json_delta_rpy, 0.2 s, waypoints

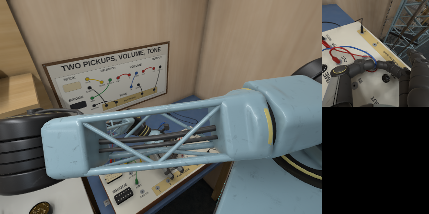R 391 -131 73, -76 -26 -60, -40 91 13, 1, tips 0 -14 158, 30 94 177, 0 11 159, -30 95 176. Base. Camera 182 341 724, 44 -68 -59, -83 -55 2

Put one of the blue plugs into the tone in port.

{"arm": {"position": {"x": 3.4, "y": 5.2, "z": -10.1}, "rotation": {"roll": 0.7, "pitch": 0.1, "yaw": 0.2}, "grip": 0.00, "thumb": {"thumb_x": 0.0, "thumb_y": 17.0, "thumb_z": -11.0}, "index": {"index_x": 0.0, "index_y": 3.0, "index_z": -2.0}, "middle": {"middle_x": 0.0, "middle_y": -26.0, "middle_z": -17.0}, "ring": {"ring_x": 0.0, "ring_y": 2.0, "ring_z": -1.0}}}
